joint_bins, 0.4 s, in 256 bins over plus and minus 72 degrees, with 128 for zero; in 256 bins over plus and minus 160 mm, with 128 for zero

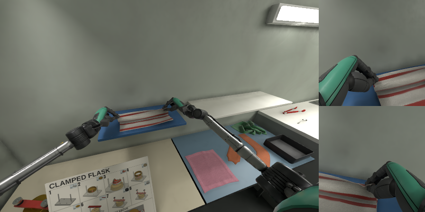R joints 31 41 -22 85 75 -21 3, 656 -233 1193, 54 58 -61, 79 -10 60, 0, tips 15 42 124, 25 48 125, 6 48 126, -10 43 56, -22 42 51. L joints 54 39 -64 94 -3 -26 98, 638 46 1197, 54 -57 -62, -79 -9 -61, 0, tips 14 -46 123, 23 -44 124, 6 -49 127, -10 -43 56, -22 -42 51. Torso joints 451. Base. Head -17 28. Camera 88 -26 1537, 84 -25 -48, -29 -96 0

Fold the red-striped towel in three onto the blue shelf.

113 136 132 142 126 131 132 0 128 128 128 128 128 128 128 128 128 128 128 128 128 128 128 121 135 127 141 123 124 130 0 128 128 128 128 128 128 128 128 128 128 128 128 128 128 128 128 128 128 128 128 128
